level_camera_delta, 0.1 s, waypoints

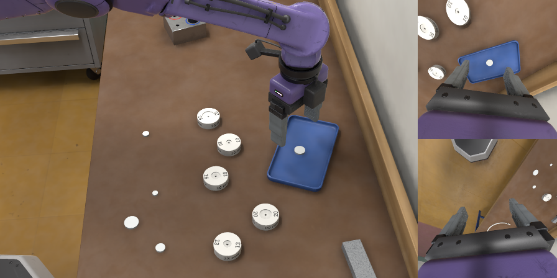R -352 524 395, 0 100 0, 74 0 67, 94. L 120 735 722, 1 100 0, 74 0 67, 78. Camera 808, -3 73 69, 100 5 0

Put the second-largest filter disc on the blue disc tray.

R500500500500500500500 L484478502500500501516
